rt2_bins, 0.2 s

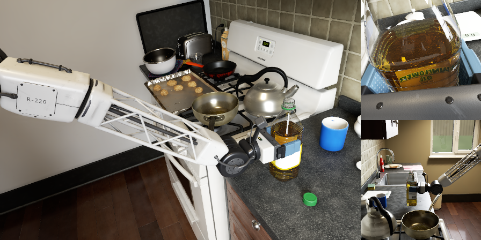R 1081 -96 1058, 100 -9 1, -9 -100 0, 78. Camera 635 -596 1556, 22 82 -52, 93 -35 -15

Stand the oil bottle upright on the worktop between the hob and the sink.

0 128 128 128 128 128 128 0
